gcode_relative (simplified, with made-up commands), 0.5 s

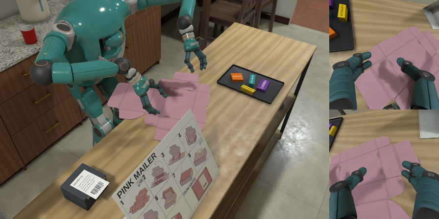R 579 -178 109, 60 28 -75, 20 -96 -20, 80, tips 0 -49 146, 12 48 147, -12 48 147. L 575 147 110, 59 -33 -74, -25 -94 22, 57, tips 0 38 146, 12 -36 146, -12 -36 146. Base. Camera 1178 -984 995, -43 60 -68, 81 58 0

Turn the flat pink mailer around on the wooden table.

T1 G91 G1 X-0.6 Y-10.8 Z-57.3 A-0.1 B0.1 C-0.6 S80.5
T2 G91 G1 X5.0 Y-0.5 Z-61.6 A-0.2 B-0.3 C0.0 S57.3
